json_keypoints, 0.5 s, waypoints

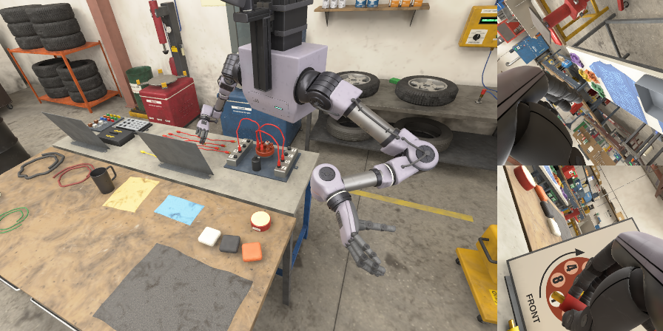R 68 -589 155, 59 9 -80, 42 82 40, 12, tips 16 31 124, 21 59 125, 5 58 125, -12 43 56, -28 40 51. L 318 585 446, -25 95 -18, -93 -19 30, 96, tips 15 12 123, 26 -105 124, 5 -106 125, -16 -106 122, -40 -102 103. Base. Camera 784 651 1019, -52 -59 -61, -71 70 -8
{"right": {"points": [-2.5, -599.2, 251.5, 61.5, -601.6, 148.7, 74.9, -575.5, 161.4], "thumb": [16.1, 31.4, 124.2], "index": [21.5, 58.7, 125.2], "middle": [5.0, 57.9, 125.0], "ring": [-11.8, 43.0, 55.8], "little": [-27.7, 39.9, 51.1]}, "left": {"points": [348.6, 471.1, 467.0, 264.3, 574.3, 463.3, 372.6, 596.3, 428.1], "thumb": [15.0, 12.0, 123.1], "index": [25.9, -105.4, 124.4], "middle": [5.0, -106.2, 125.3], "ring": [-16.1, -106.4, 121.7], "little": [-39.7, -102.0, 103.2]}, "base": [0.0, 0.0, 0.000]}

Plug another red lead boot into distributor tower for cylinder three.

{"right": {"points": [-12.7, -610.7, 263.5, 66.9, -607.2, 173.2, 72.4, -589.7, 180.9], "thumb": [18.0, 53.6, 116.1], "index": [20.5, 46.6, 120.3], "middle": [5.0, 47.9, 119.8], "ring": [-11.7, 43.7, 55.1], "little": [-27.5, 40.0, 51.1]}, "left": {"points": [348.2, 470.9, 466.8, 263.9, 574.1, 463.1, 372.2, 596.1, 427.8]}, "base": [0.1, -0.6, 0.000]}
